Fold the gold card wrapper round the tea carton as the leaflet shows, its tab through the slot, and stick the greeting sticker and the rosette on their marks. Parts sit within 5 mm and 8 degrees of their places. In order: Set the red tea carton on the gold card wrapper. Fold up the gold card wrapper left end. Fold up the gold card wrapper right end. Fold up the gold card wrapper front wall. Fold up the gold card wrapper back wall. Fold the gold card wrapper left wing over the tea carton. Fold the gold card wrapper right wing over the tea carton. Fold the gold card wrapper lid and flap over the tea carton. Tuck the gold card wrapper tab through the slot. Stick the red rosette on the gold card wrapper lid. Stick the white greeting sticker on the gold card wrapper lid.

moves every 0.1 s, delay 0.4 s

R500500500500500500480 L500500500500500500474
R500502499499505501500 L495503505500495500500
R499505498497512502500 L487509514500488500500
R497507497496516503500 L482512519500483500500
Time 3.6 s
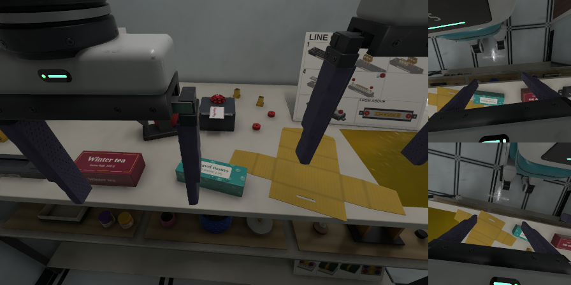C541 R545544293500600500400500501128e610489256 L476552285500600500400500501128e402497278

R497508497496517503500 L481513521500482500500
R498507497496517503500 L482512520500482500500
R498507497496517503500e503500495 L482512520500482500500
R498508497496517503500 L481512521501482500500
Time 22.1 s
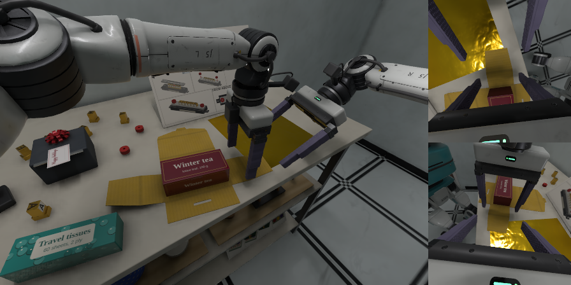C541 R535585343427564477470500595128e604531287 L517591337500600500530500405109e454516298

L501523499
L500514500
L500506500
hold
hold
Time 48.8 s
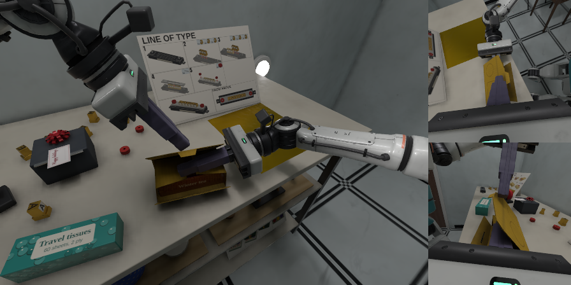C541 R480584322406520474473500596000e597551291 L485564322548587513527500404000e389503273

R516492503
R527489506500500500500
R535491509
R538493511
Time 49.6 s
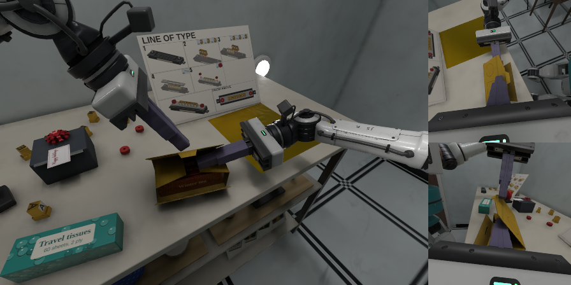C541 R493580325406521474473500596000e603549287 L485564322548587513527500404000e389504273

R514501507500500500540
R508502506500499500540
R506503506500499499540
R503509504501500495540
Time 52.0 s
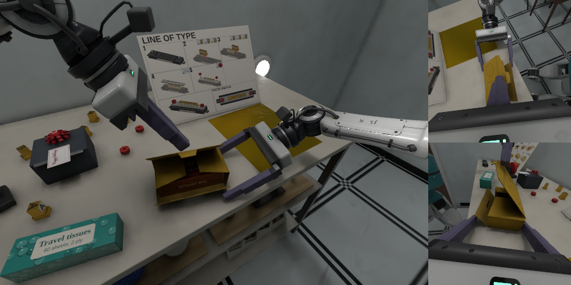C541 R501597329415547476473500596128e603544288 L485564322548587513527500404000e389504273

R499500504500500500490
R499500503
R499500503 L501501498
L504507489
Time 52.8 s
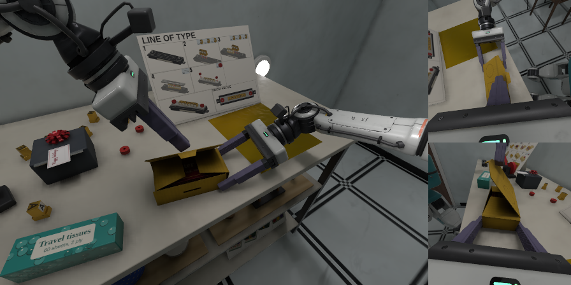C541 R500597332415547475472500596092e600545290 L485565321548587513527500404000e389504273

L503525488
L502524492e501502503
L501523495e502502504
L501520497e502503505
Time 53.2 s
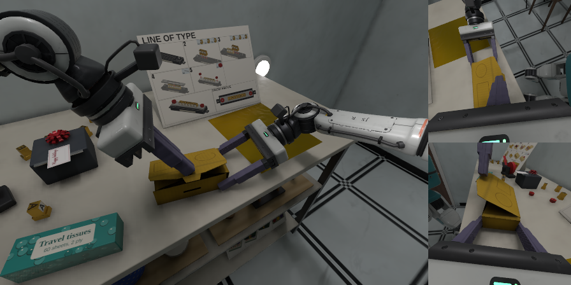C541 R500597332415547476472500596092e600545290 L488573312548587513527500404000e388504272

L500516499
L500509500
L500504500500500500500
hold
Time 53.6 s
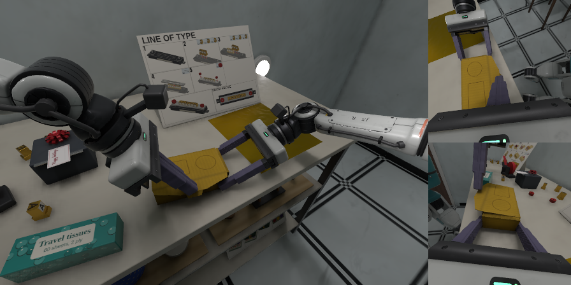C541 R500597332415547476473500596092e600545290 L489584308548587513527500404000e389505273

hold
L500505501
L500509503
L499509506
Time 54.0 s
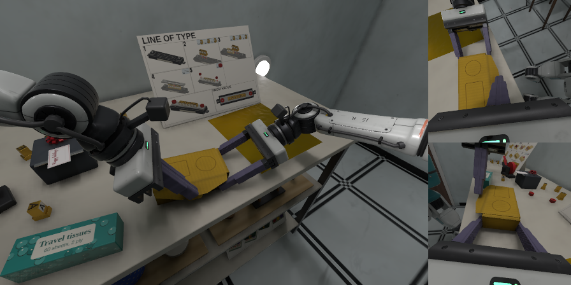C541 R500597332415547476472500596092e600545290 L489587309548586514527500404000e389506274

L498507507
L498502506
L499498504
L499496504
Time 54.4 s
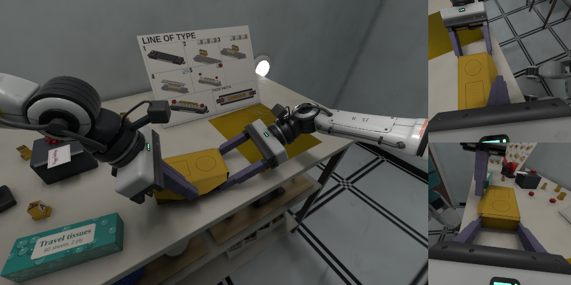C541 R500597332415547476472500596092e600545290 L489589310548587514527500404000e389507275

L499495504
hold
L500497503
hold
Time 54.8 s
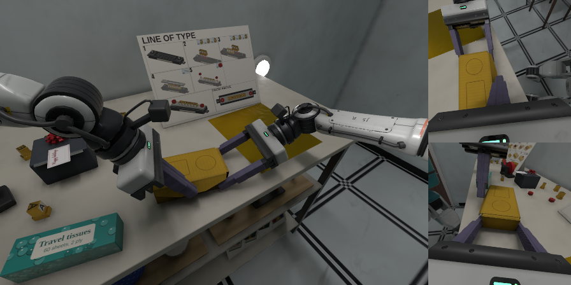C541 R500597332415547477474500596092e600545290 L488589311548587513527500404000e389508276

hold
hold
L499499503
L499499504
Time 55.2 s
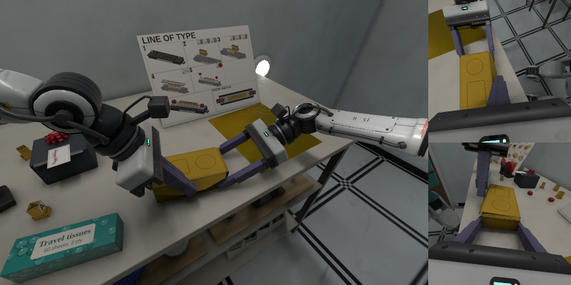C541 R500597332415547477474500597092e600544290 L488588312548587513527499404000e389508275

L499498504
L500497504
L500496503
L500495503
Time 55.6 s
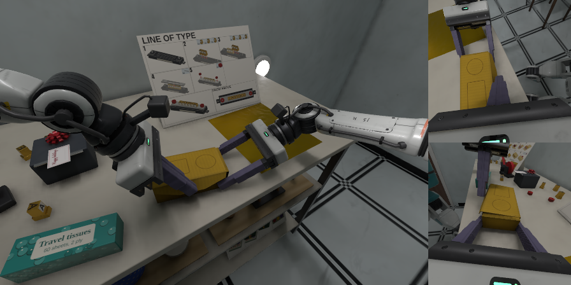C541 R500597332415547477474500597092e600544290 L488588312548587513527499404000e389508275

hold
hold
hold
L499499503
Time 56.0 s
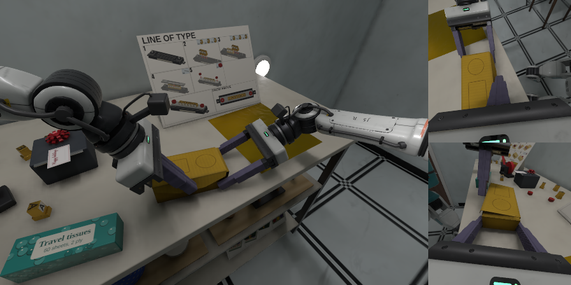C541 R500597332415547477474500597092e600544290 L488587312548587513527499404000e389508275

L499500503
L499502503
L499503503
L499503503
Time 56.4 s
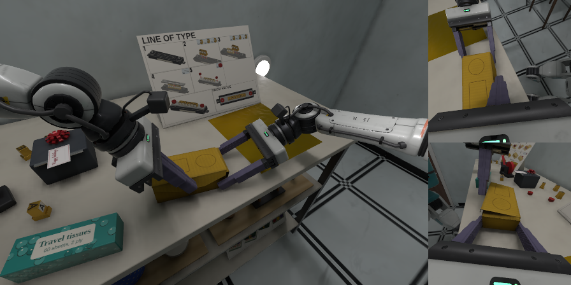C541 R500597332415547477474500597092e600544290 L488587313548587513527499404000e389508275

L499502503
L499502504
L499501505
L499500505
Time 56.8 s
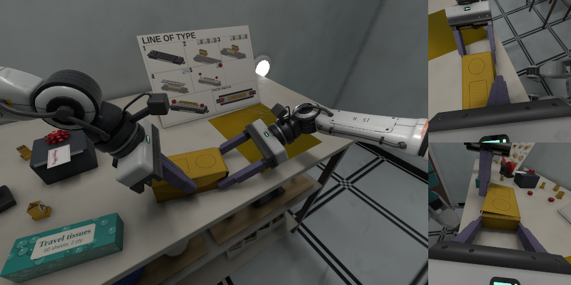C541 R500597332415547477474500597092e600544290 L488588313548587513527499404000e389509276

L499500504
L499500504
L499500504
hold
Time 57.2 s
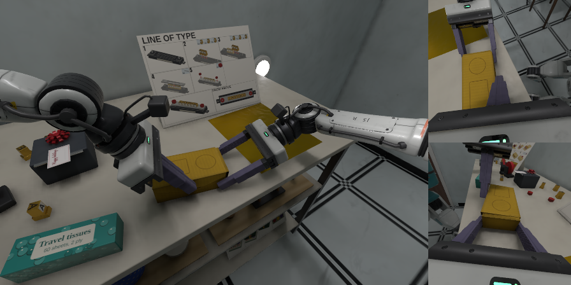C541 R500597333415547477474500597092e600544290 L487589314548587513527499404000e389509276

L500500502
L501500497
L503499492
L502499493
hold
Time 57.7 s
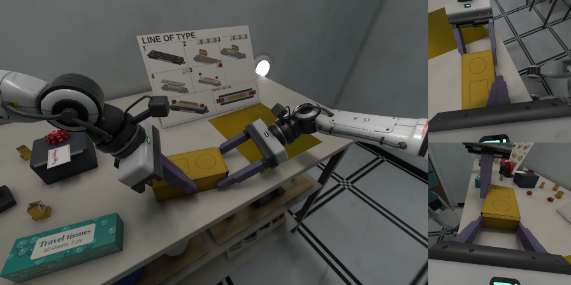C541 R500597333414547478475500597092e600544290 L487589314548587513527499404000e389510276

hold
hold
hold
hold
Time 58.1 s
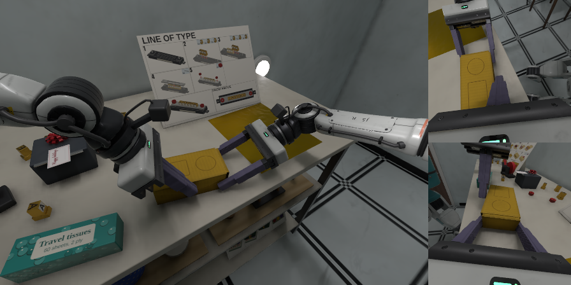C541 R500597332415547476473500596092e600545290 L488590312548587513527500404000e389509276

L501499500
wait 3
R500500500500500500520 L482499493501500497500e481507482
R502500501 L464498486502499494500e460518461
R510498503500500499500 L457498482502499493500e454531451
R520496506501499499500 L459498484501500494500e457542448
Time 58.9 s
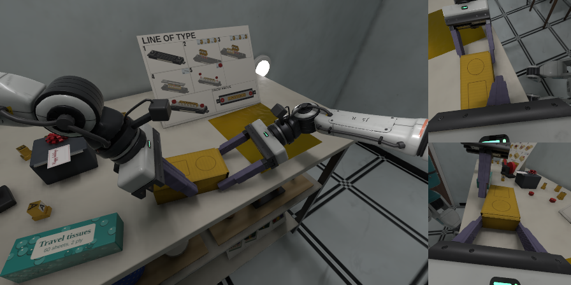C541 R500597332415547476473500596092e600545290 L488589312548587513527500404000e389509276

R525495508501499499500 L460500492501500494500
R524494508500499498500 L460503501501499494500
R518490506500499498500 L466505512502499494500
R511488504500499499460 L474506522502500494500
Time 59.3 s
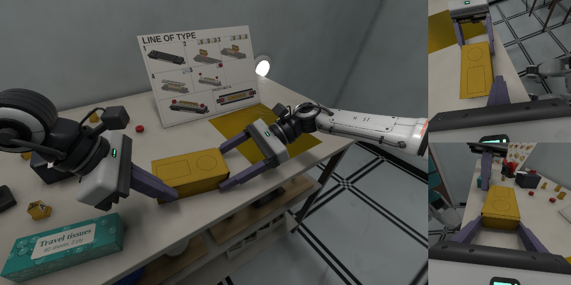C541 R502596333415547476473500596109e601544290 L476588307554583516528500404000e375516262

R505492502500499499460 L484505529501500494500
R501498501500500499460 L492504530501499495500
R499500500500500500460 L496502519501499497500
R500500500500500500460
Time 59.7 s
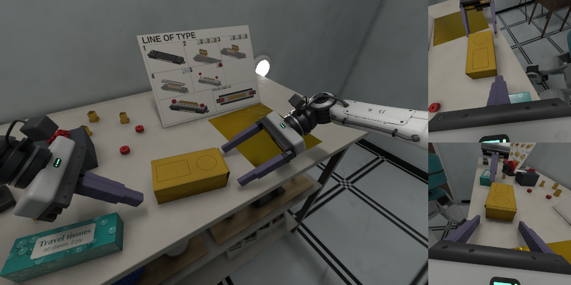C541 R511593336417549475471500596112e603542289 L459589307562576519529500404000e364532242

R500500500500500500460 L500500501
R499500499500500500460
R495500498500500500460e499495501 L505500501
R490500497 L510500502
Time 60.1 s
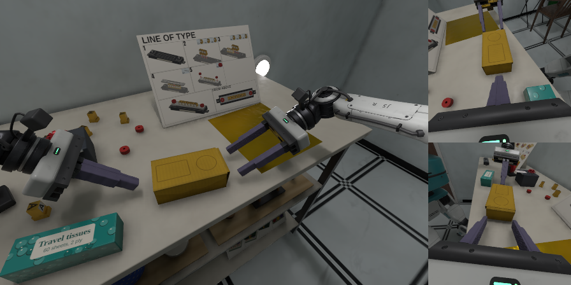C541 R512591336417550474471500596072e603541288 L455591318568571520529499404000e364533244

R488500496 L512500503
R488500496 L512500504
R488499497 L512500504
R489500497 L511500504
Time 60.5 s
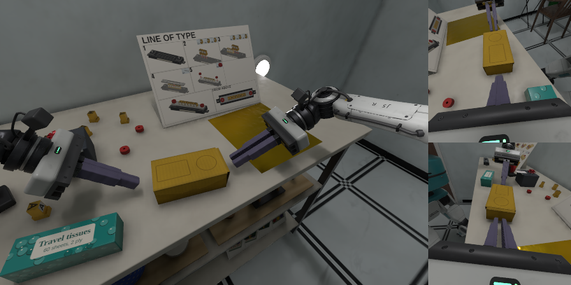C541 R512591336417550475471500596000e603540289 L455590318568571520530499404000e365532245

R493500498 L506500502
R498500499
hold
L501500500
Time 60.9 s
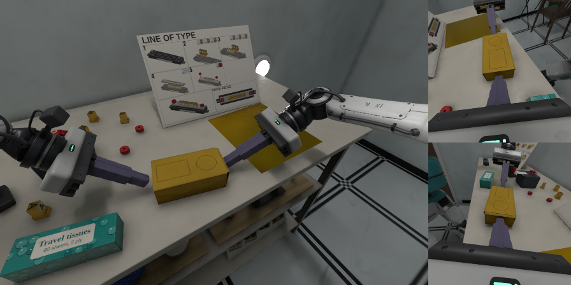C541 R506591334417550474471500596000e601540290 L461591320567571520530499404000e366530250

R501500500500501500500 L499499499501500501500
R507496502499507497500 L491496496505501505500
R514491504499513493500 L482491493509502510500
R517484504499515491500 L480480492511502513500
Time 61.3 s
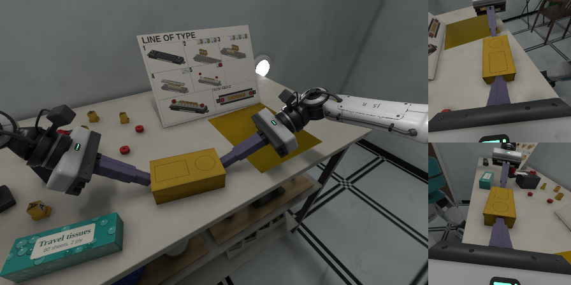C541 R505591334417550475471500596000e601540290 L462591320567571521530500404000e367530252

R516479502498515491500 L483472492511501513533
R514475502498516491500 L492470494511501513500
R513473503498516491540 L502473498511502514500
R510475509498515491540e502465487 L517480507510502514500
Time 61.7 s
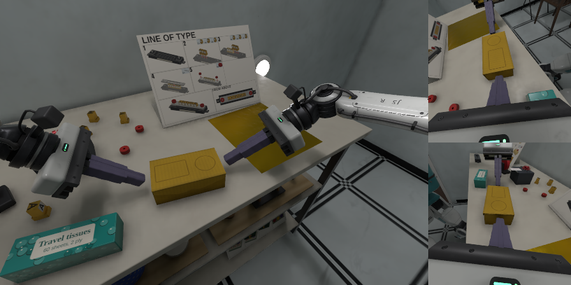C541 R509588335418556485484503599000e606536287 L457587318560575526527512404000e365530247

R506479516498515491540 L530488514510502513500
R502483523498515491540 L538492518511502512500
R501485529498516491540 L539493518511501512500
R500486532499516491540 L539493519511501513500
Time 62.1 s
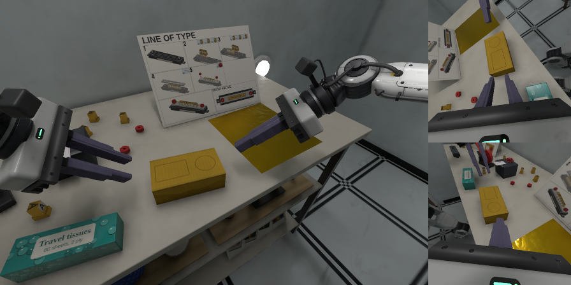C541 R515577336425566502508506599000e613522278 L455575317545580539521533408033e365528244

R499486532499516492540 L540493519512502513500e556463541
R499486532499516492523 L540493519512502512500e559467534
R499486532499515491500 L539493519511502512500e561473528
R499486532499515491500 L539493519511502512500
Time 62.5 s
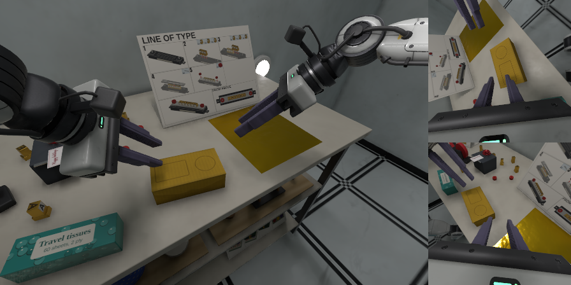C541 R516570347437576517533507594053e607509278 L472571325530581551510551414033e378510263

R499487530499515492500e465490510 L537493517511502512500
R500492518499509495500e479497507 L523496510507501507500
R500498506500503498500e493500503 L508498503
hold
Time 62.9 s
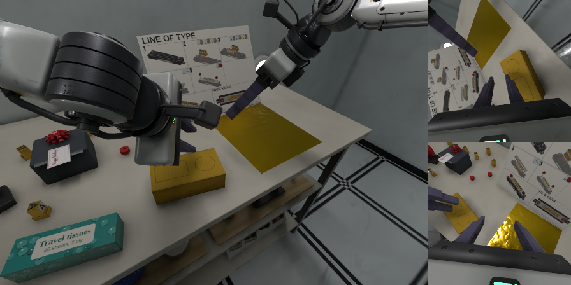C541 R515564361452584528554503584086e593499281 L489568333516575564497565424033e404496279

hold
hold
hold
B500500503
